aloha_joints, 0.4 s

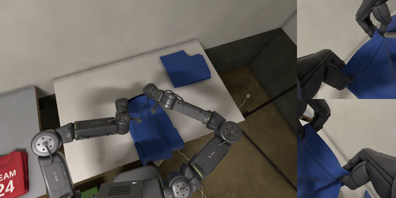R joints 104 67 -99 117 69 -43 35, 550 -204 188, 27 14 -95, 85 43 30, 1, tips 12 26 103, 18 39 104, 3 39 106, -11 38 102, -23 70 92. L joints 114 10 -105 109 52 -76 101, 516 -80 187, 30 -4 -95, -94 14 -31, 0, tips 14 -27 103, 18 -39 104, 3 -38 105, -10 -38 102, -24 -72 93. Torso joints 625. Base. Camera 145 -97 1080, 38 -11 -92, -27 -96 1
[1.988, 0.179, -1.840, 1.898, 0.915, -1.319, 1.760, 0.00, 0.014, -0.027, 0.103, 0.018, -0.039, 0.104, 0.003, -0.038, 0.105, -0.010, -0.038, 0.102, -0.024, -0.072, 0.093, 1.820, 1.174, -1.721, 2.046, 1.201, -0.743, 0.611, 0.01, 0.012, 0.026, 0.103, 0.018, 0.039, 0.104, 0.003, 0.039, 0.106, -0.011, 0.038, 0.102, -0.023, 0.070, 0.092, 0.625, 0.000, 0.000, 0.000]

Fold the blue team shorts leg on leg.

[2.028, 0.189, -1.800, 1.879, 0.977, -1.324, 1.707, 0.00, 0.018, -0.065, 0.080, 0.014, -0.015, 0.090, 0.005, -0.026, 0.097, -0.011, -0.038, 0.102, -0.023, -0.073, 0.093, 1.864, 1.164, -1.686, 2.030, 1.278, -0.794, 0.572, 0.00, 0.019, 0.065, 0.079, 0.014, 0.015, 0.089, 0.005, 0.026, 0.097, -0.011, 0.039, 0.102, -0.023, 0.070, 0.092, 0.598, 0.000, 0.000, 0.000]
